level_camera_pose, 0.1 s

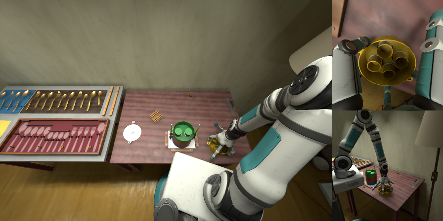R 358 805 256, 0 100 0, 92 0 -39, 127, tips 0 -73 147, 113 -37 129, 42 57 146, -42 57 147, -113 -37 129. Base. Camera 847, 0 84 54, 100 0 0
R589701314500600500592500461127t500500500i500500500m500500500r500500500l500500500 B500500500

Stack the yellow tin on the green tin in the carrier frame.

R589701314500600500592500461111t500503500m497496500r503496500
